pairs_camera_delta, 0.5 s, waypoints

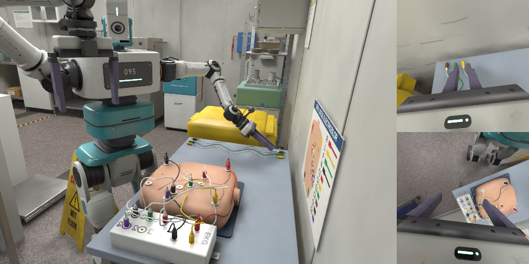R -288 -78 676, -3 94 34, 73 -21 65, 128. L 361 73 1260, 76 64 -3, -30 31 -90, 25. Base. Camera 538, 3 -94 -34

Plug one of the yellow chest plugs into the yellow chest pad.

R: position x=+0 y=+0 z=+0 | L: position x=+43 y=+34 z=-4 rotation rx=+0.0 ry=-0.2 rz=+0.2 | base forward=+0 left=+0 turn_left=+0.0
